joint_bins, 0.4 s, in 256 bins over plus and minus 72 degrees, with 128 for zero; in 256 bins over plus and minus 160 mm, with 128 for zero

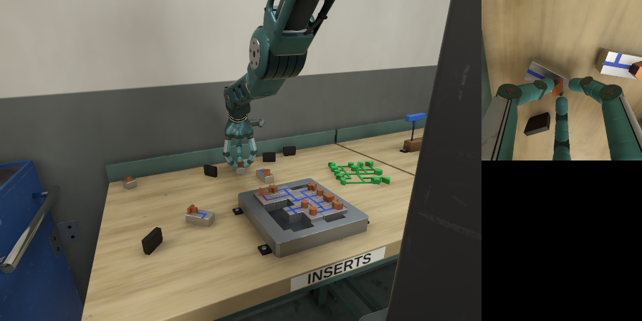R joints -2 38 37 -17 -38 -155, 633 4 41, 0 0 -100, -97 23 0, 24, tips 0 -21 153, 18 10 153, -17 10 153. Torso joints 842. Base. Camera -175 226 366, 90 -25 -36, -28 -96 -5

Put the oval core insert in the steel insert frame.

128 128 128 128 128 128 23 128 125 128 124 126 128 132 126 128 128 128 128 128
